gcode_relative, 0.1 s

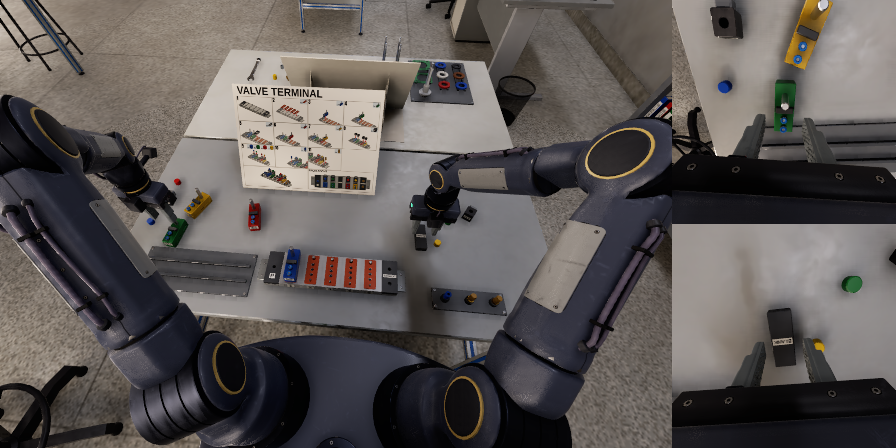R 497 -192 46, 0 0 -100, 0 -100 0, 43. L 443 506 92, 0 0 -100, -12 -99 0, 43. Base. Head 6 57. Camera 43 8 736, 54 5 -84, 10 -100 0

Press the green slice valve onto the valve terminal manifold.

T2 G91 G1 X-2.1 Y-0.8 Z-11.9 A0.0 B0.1 C0.5 S42.7
